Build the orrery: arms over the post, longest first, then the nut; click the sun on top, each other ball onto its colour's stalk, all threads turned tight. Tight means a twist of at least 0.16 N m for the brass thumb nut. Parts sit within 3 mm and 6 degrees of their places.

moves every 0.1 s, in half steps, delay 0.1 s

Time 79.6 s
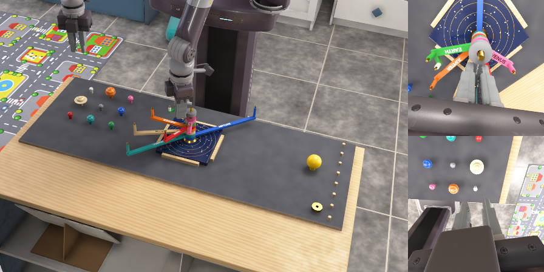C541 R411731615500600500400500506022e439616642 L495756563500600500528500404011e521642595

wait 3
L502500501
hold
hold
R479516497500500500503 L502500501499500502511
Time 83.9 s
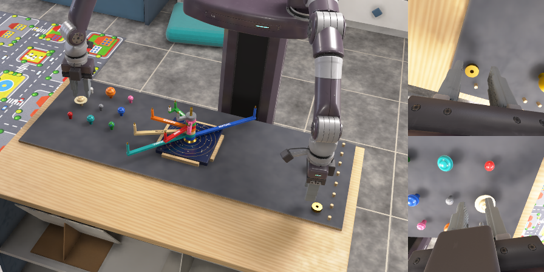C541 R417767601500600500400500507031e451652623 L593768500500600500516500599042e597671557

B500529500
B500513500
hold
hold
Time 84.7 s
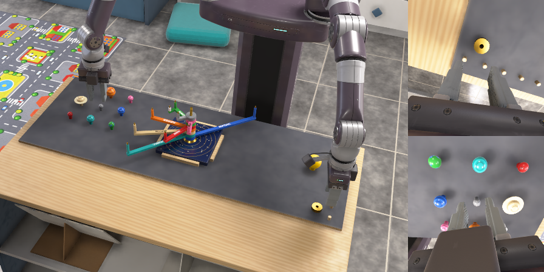C541 R426767598500600500400500507031e458652621 L602768498500600500516500599042e604671555

hold
hold
L485516508500486500500
L470536512500470500500
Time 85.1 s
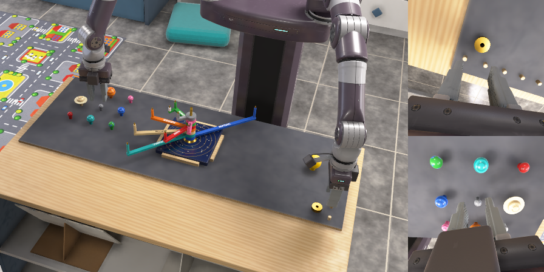C541 R426767598500600500400500507031e458652621 L602768497500600500514500599042e603672555

L466548515500462500500
L470550512499462502500
L482546509499476502500
L496534505
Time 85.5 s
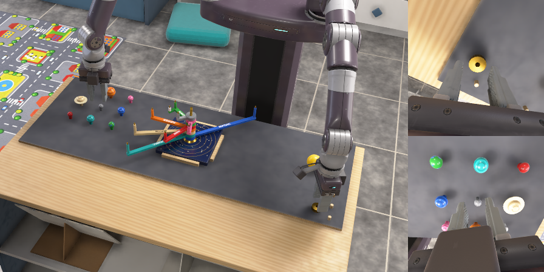C541 R426767598500600500400500507031e458652621 L595779500500600500488500599042e599681556

L502518501
L502504501500500500460
L502498501498500499460
L501498503498500499471
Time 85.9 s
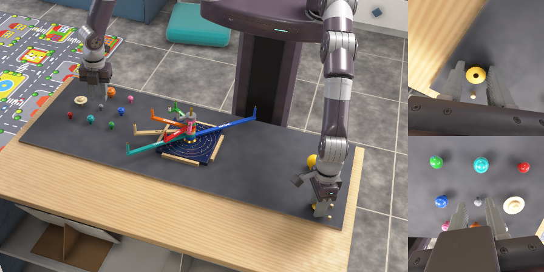C541 R426767598500600500400500507031e458652621 L595783500500600500487500599029e599683556

hold
hold
hold
L499474502
L495450506
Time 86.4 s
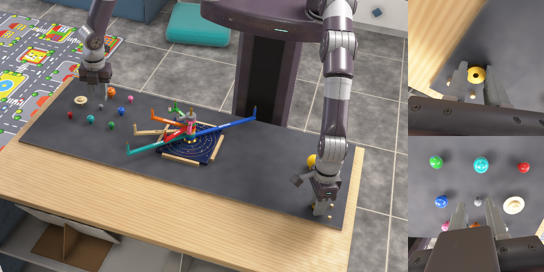C541 R426767598500600500400500507031e458652621 L595782500501600500487500599029e599681556

L476434522
L455430538502498501500
L438436550
L426448558
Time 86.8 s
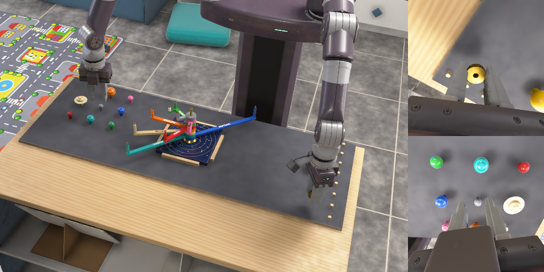C541 R426767598500600500400500507031e458652621 L588769505500600499486501599029e594663558

L422460562
L419466563502498501500
L418470565
L415472566
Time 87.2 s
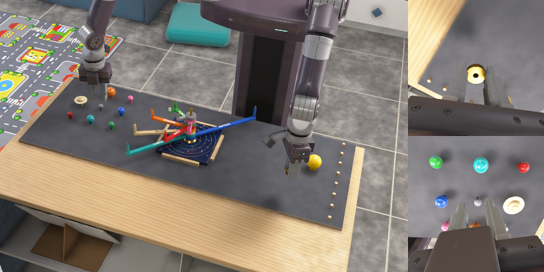C541 R426767598500600500400500507031e458652621 L570761518501600499485501599029e583651565

L416472564
L418472565
L418472565501498503500
L418474565
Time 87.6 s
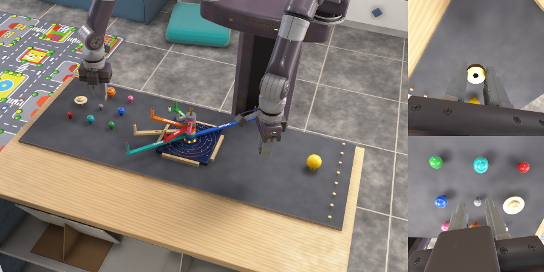C541 R426767598500600500400500507031e458652621 L552755531501600499485501599029e572644574

L418474565
L418474565
L418474565502498501500
L416472564
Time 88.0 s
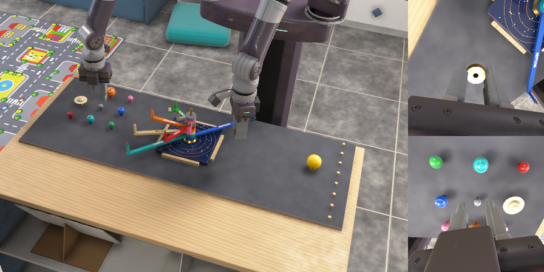C541 R426767598500600500400500507031e458652621 L534750545500600499484501599029e562640583

L419472563
L422474562
L436480551
L453484538
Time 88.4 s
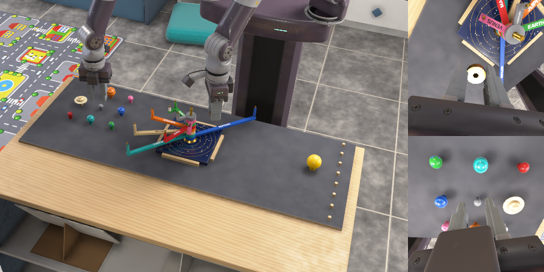C541 R426767598500600500400500507031e458652621 L517744558500600500483501599029e554639591

L475490519
hold
hold
hold
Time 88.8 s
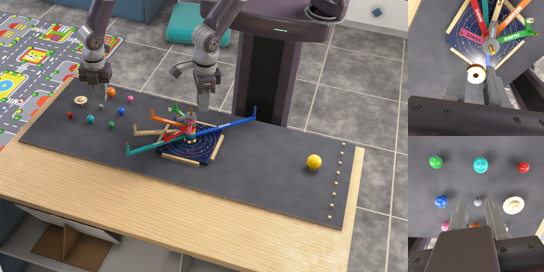C541 R426767598500600500400500507031e458652621 L512743561500600500483500599029e553639593

hold
hold
hold
L482502514
L462506524
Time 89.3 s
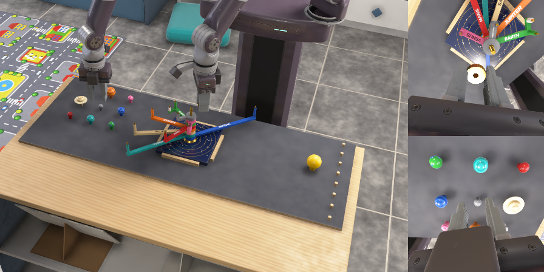C541 R426767598500600500400500507031e458652621 L510743562500600500483500599029e552639593

L460508523
L470512517
L486516511
L497518505
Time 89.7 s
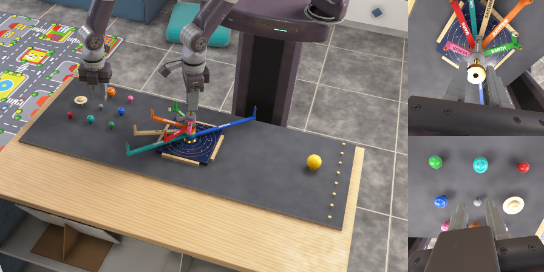C541 R426767598500600500400500507031e458652621 L503747566500600500483500599029e548644595

hold
L504502502
hold
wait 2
L502508501
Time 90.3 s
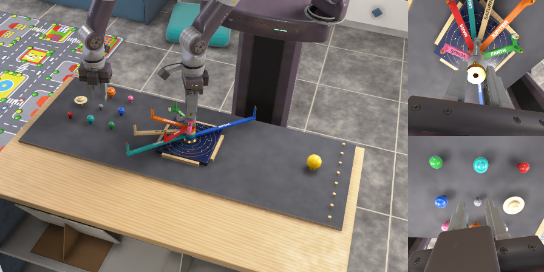C541 R426767598500600500400500507031e458652621 L503748566500600500483500599029e547645595

L502518501
L502520501
L502516501500506500500
L504510502500546500500
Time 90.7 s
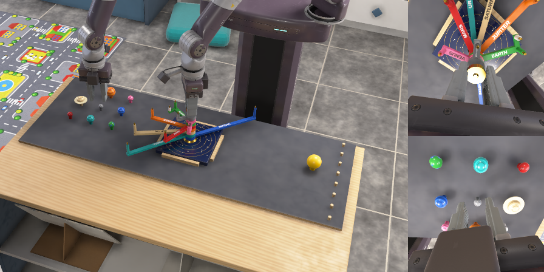C541 R426767598500600500400500507031e458652621 L503752566500600500483500599029e546648594

L503502504500588500500
L503500504500608500500
L504500502500612500500
L504500502500614500500
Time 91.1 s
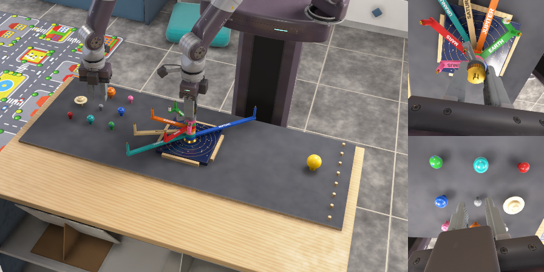C541 R426767598500600500400500507031e458652621 L503753566500600500546500589029e546648594

L504500502500612500500
L502500501500612500500
L502500501498614499500
L502500501497614501500
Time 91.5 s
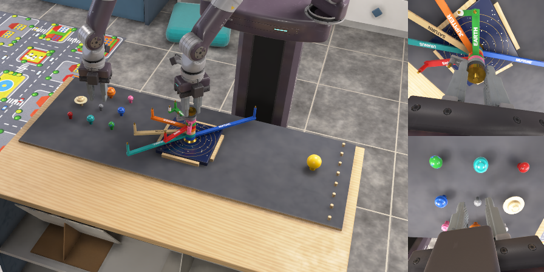C541 R426767598500600500400500507031e458652621 L503753566500600500597500524029e546648594

L503500499500612500500
L503500499500614500500
L503500499500612500500
L500500500498614499500
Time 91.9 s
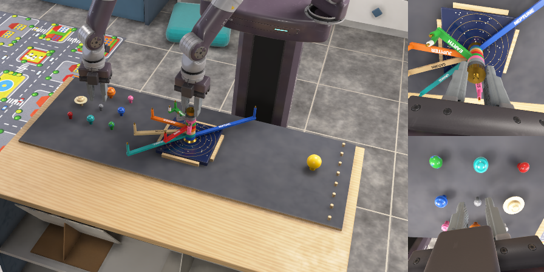C541 R426767598500600500400500507031e458652621 L504753566500600500582500443029e546648594

L500500500498612499500
L500500500500612500500
L500500500500612500500
L500500500497614501500
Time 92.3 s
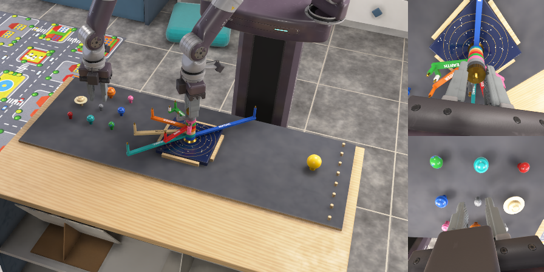C541 R426767598500600500400500507031e458652621 L504753566500600500513500401028e546648594

L500500500499612502500
L499500502500612500500
L499500502498612499500
L499500502499614502500
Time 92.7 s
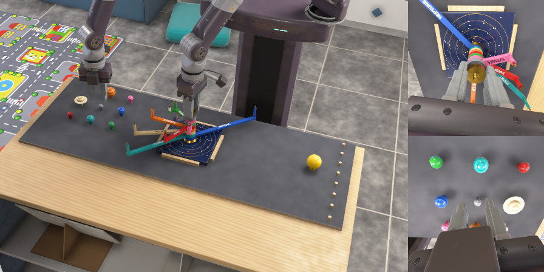C541 R426767598500600500400500507031e458652621 L503753565501600500435501424028e546649594

L502500501499614502500
L500500500499612502500
L500500500500614500500
L500500500499612502500
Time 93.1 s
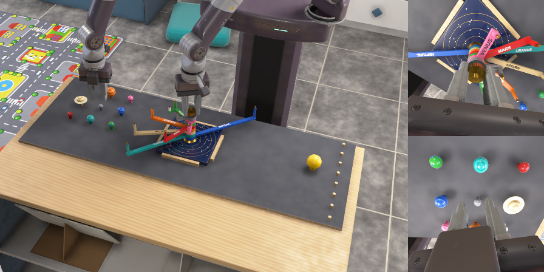C541 R426767598500600500400500507031e458652621 L503753566501600500400501499027e546649594

L500500500499606502500
L500500500500564500500
L499500502499524502500
hold
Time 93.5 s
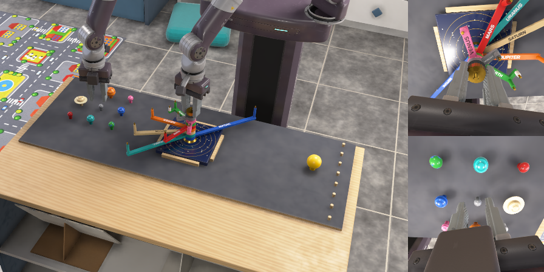C541 R426767598500600500400500507031e458652621 L503753566500600500418500557027e546648594

hold
hold
L502498501500500500500
hold
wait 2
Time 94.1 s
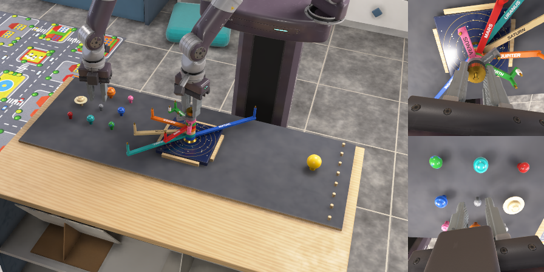C541 R426767598500600500400500507031e458652621 L503753566500600500418500558027e546648594

hold
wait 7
L502498501499452502511
L500498500499404502500
L502498501500388500500
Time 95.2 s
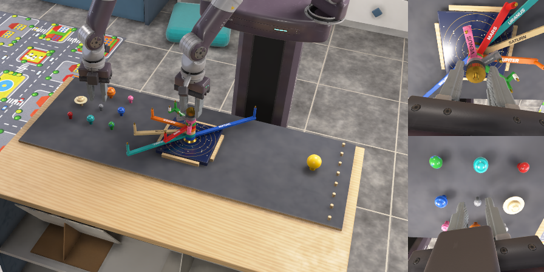C541 R426767598500600500400500507031e458652621 L503753565500600500403500526038e546648594

L502498501502388501500
L504498502502386501500
L504498502500386500500
L504498502500386500500
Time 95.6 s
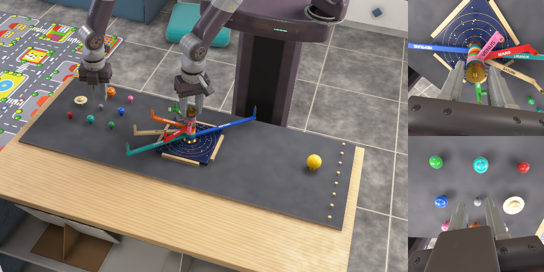C541 R426767598500600500400500507031e458652621 L503753565500600500416500445038e546648594

L504498502500388500500
L504498502500388500500
L502498501500388500500
L502498501502388501500
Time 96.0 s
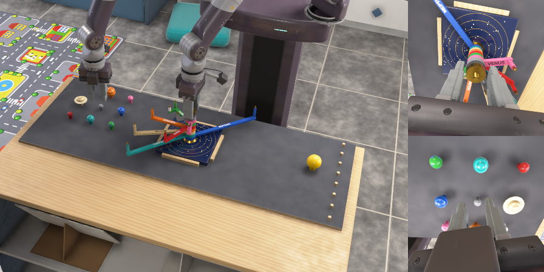C541 R426767598500600500400500507031e458652621 L503753565500600500485500401038e546648594

L504498502501386503500
L504500502499388502500
L502498501500388500500
L501498503500388500500
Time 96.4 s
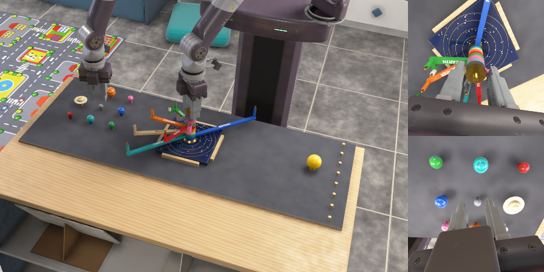C541 R426767598500600500400500507031e458652621 L503753566500600500565500424038e546648594

L501498503502388501500
L504498502502388501500
L504498502500388500500
L502498501499388502500
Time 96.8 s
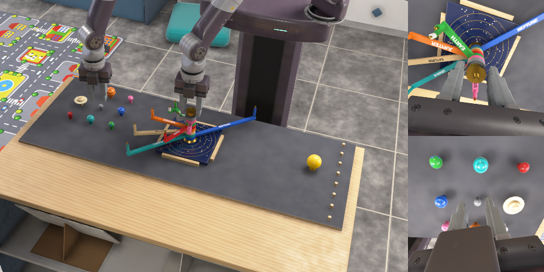C541 R426767598500600500400500507031e458652621 L503753566501600500600499498038e546648594

L502498501499388502500
L502498501500388500500
L502498501502388501500
L502498501501388503500
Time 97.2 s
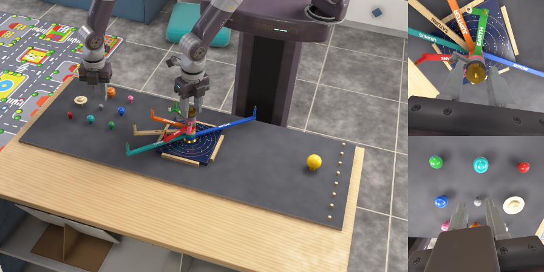C541 R426767598500600500400500507031e458652621 L503753566500600500568500573038e546648594

L502498501499388502500
L501498503500386500500
L501498503500396500500
L502498501500436500500
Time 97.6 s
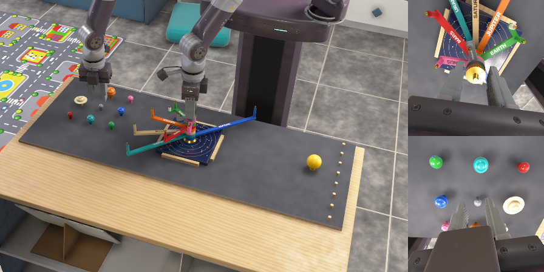C541 R426767598500600500400500507031e458652621 L503753566500600500492500600038e546648594

L504498502500476500462
hold
L504498502
hold
L504498502500508500500
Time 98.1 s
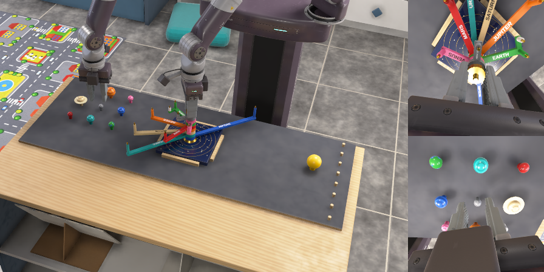C541 R426767598500600500400500507031e458652621 L503753566500600500482500598027e546648594

L504498502500548500500
L504498502500590500500
L504498502500608500500
L504498502500612500500
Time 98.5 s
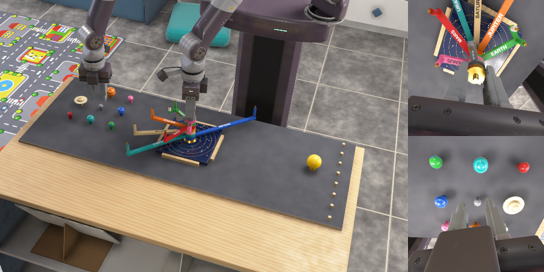C541 R426767598500600500400500507031e458652621 L503753566500600500526500597027e546648594

L504498502498614499500
L504498500498612499500
L504498500500612500500
L503498499500612500500
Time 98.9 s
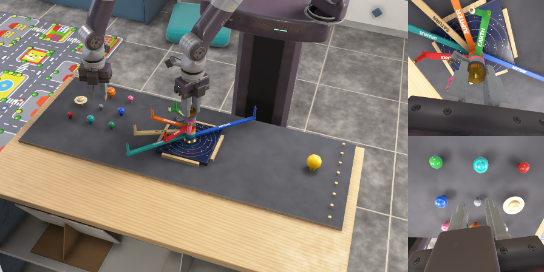C541 R426767598500600500400500507031e458652621 L503753566500600500590500544027e546648594

L503498499498612499500
L503498499498612499500
L503498499498612499500
L501498498498612499500
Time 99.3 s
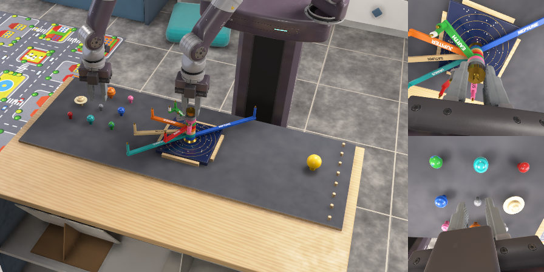C541 R426767598500600500400500507031e458652621 L503753566500600500592500462027e546648594

L501498498498612499500
L501498498497612501500
L501498498497614501500
L500498500498612499500
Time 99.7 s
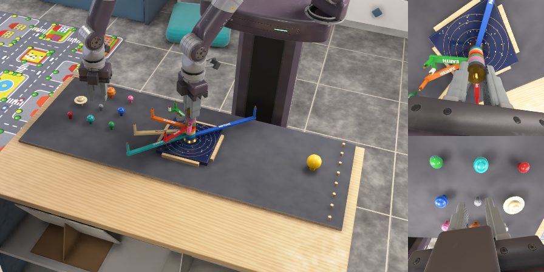C541 R426767598500600500400500507031e458652621 L504753566500600501533500406027e547648594

L500498500497612501500
L500498500497612501500
L500498500497612501500
L499498502499612502500
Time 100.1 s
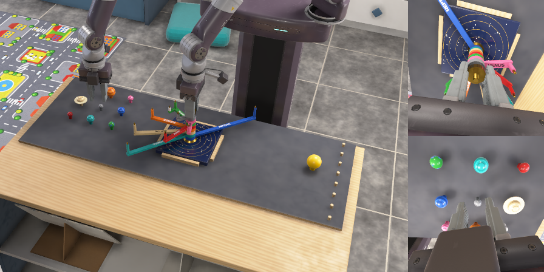C541 R426767598500600500400500507031e458652621 L504753565500600500452501412027e546648594

L499498502499614502500
L499498502499614502500
L499498502499612502500
L501498503499612502500
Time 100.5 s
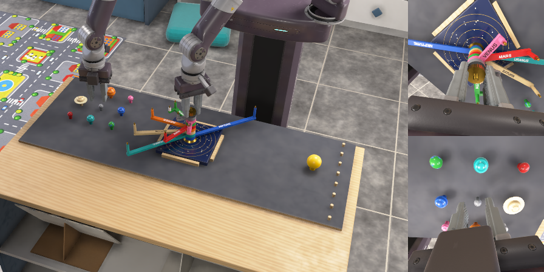C541 R426767598500600500400500507031e458652621 L503753565501600500402501479027e546649594

L501498503499612502500
L501498503499606502500
L501498503499566502500
L501498503499524502500
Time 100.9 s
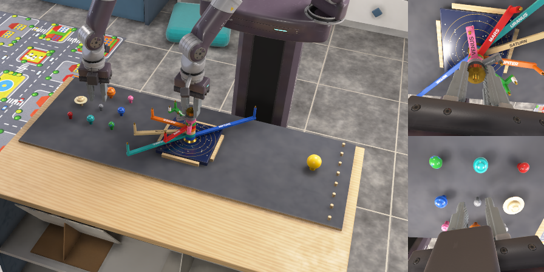C541 R426767598500600500400500507031e458652621 L503753565500600500415500553027e546649594

hold
hold
hold
L503498504500452500511
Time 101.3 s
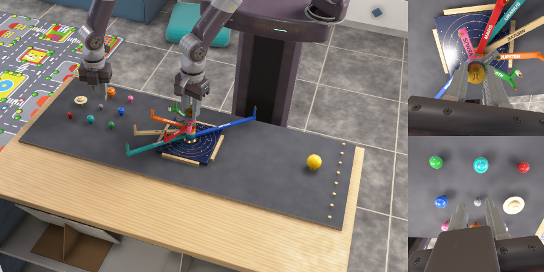C541 R426767598500600500400500507031e458652621 L503753565500600500418500557027e546649594

L503498504500406500500
L502498501499388502500
L503498499499386502500
L504498500502388501500
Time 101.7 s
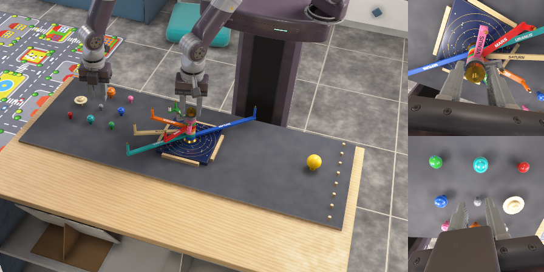C541 R426767598500600500400500507031e458652621 L503753565500600500401500484038e546648594

L504498502502388501500
L502498501500386500500
L502498501500386500500
L504498502500386500500
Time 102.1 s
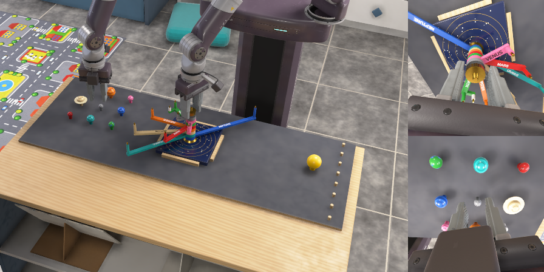C541 R426767598500600500400500507031e458652621 L503753565500600500446500416038e546649594

L504498502500388500500
L502498501499388502500
L502498501499388502500
L503498504502386501500
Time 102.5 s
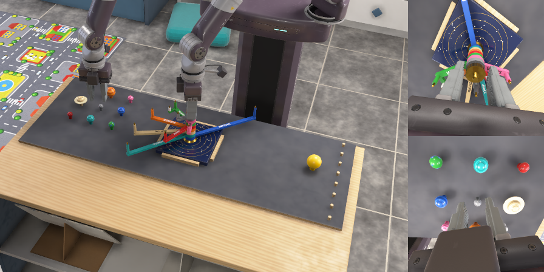C541 R426767598500600500400500507031e458652621 L503753565500600499528499404038e546648594

L503498504502388501500
L502498501500388500500
L502498501500388500500
L502498501499388502500
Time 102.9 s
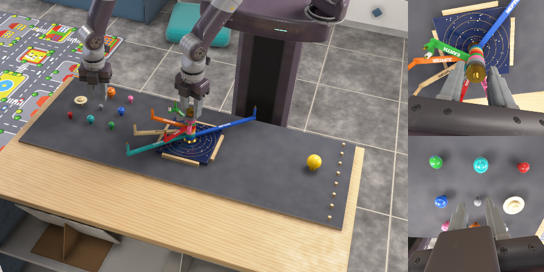C541 R426767598500600500400500507031e458652621 L503753566501600500590499456038e546649594

L504498502499386502500
L503498504502388501500
L502498501502388501500
L502498501499388502500
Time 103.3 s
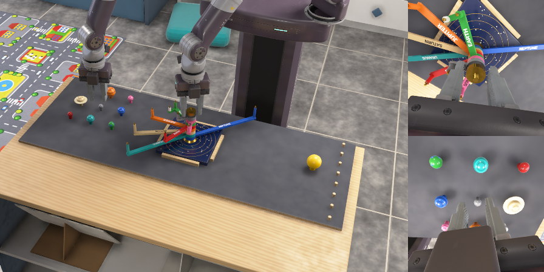C541 R426767598500600500400500507031e458652621 L503753566500600500592500539038e546649594

L502498501499388502500
L502498501500388500500
L502498501500386500500
L502498501499388502500
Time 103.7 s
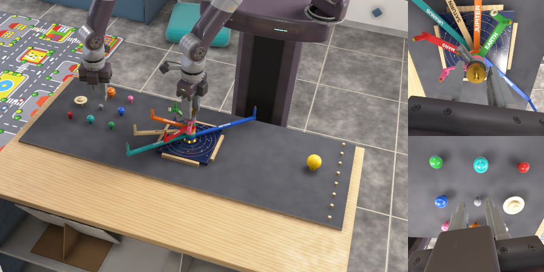C541 R426767598500600500400500507031e458652621 L503753566501600500532500595038e546649594

L502498501499396502500
L502498501502434501500
L502498501500476500462
L504498502500496500500
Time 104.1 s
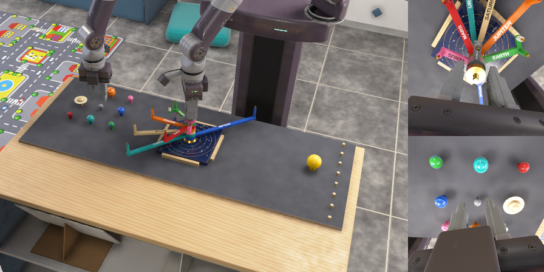C541 R426767598500600500400500507031e458652621 L503753565500600500482500598037e546649594

hold
hold
L504498502500508500500
L504498502500548500500
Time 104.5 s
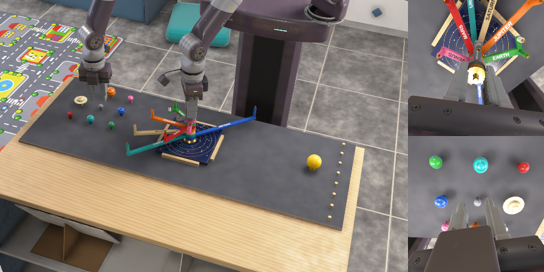C541 R426767598500600500400500507031e458652621 L503753566500600500484500599027e546648594

L504498502500590500500
L504498502500608500500
L504498502500610500500
L504498502500612500500
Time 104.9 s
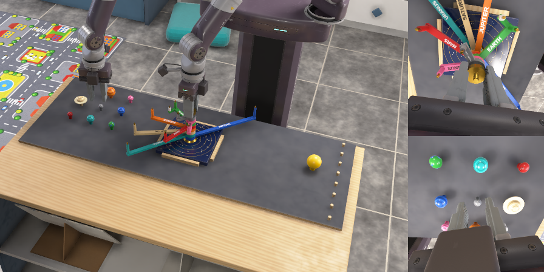C541 R426767598500600500400500507031e458652621 L503753566500600500555500583027e546648594

L504498502498612499500
L504498500498612499500
L503498499498612499500
L503498499498612499500
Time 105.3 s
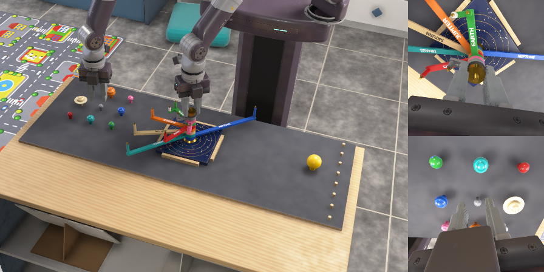C541 R426767598500600500400500507031e458652621 L503753566500600500599500514027e546648594

L503498499498612499500
L503498499498612499500
L503498499498612499500
L501498498498614499500
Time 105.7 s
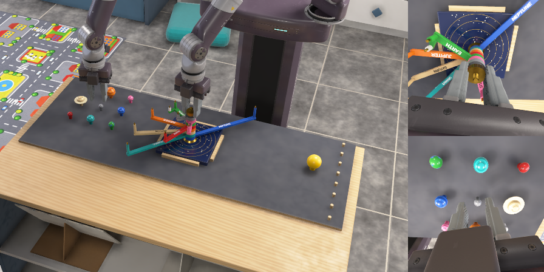C541 R426767598500600500400500507031e458652621 L504753566500600501576500435027e546648594

L501498498497612501500
L501498498497614501500
L500498500497614501500
L500498500497614501500
